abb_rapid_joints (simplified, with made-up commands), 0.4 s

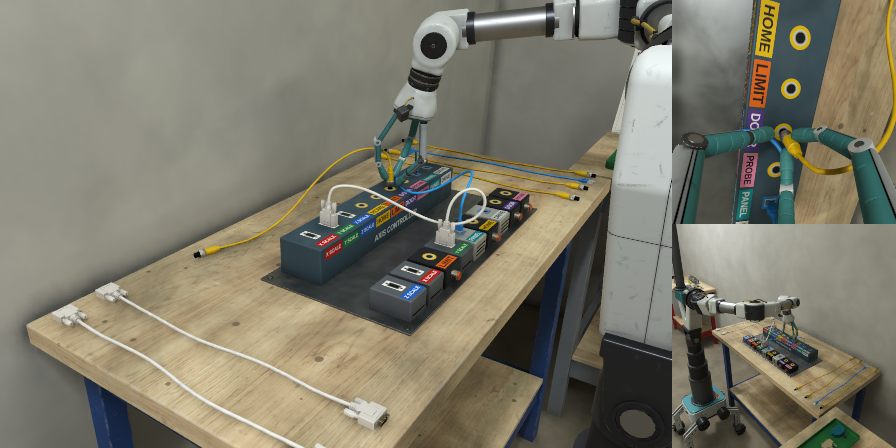R joints 111 74 -116 94 -93 68 -139, 566 -433 106, 28 -3 -96, 90 -34 27, 19, tips 0 -18 200, 12 9 202, -11 10 201. Torso joints 371. Base. Camera -21 609 532, 53 -74 -41, -82 -58 0
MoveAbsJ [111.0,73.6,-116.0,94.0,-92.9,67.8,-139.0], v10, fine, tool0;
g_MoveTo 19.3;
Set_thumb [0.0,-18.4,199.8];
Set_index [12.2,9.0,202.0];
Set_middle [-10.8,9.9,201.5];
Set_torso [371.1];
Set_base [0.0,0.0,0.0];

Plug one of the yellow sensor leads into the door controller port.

MoveAbsJ [110.0,64.5,-119.0,77.0,-76.3,77.5,-151.5], v200, fine, tool0;
g_MoveTo 3.9;
Set_thumb [0.0,-18.6,199.8];
Set_index [2.6,5.8,199.2];
Set_middle [-2.5,6.3,199.0];
Set_torso [367.4];
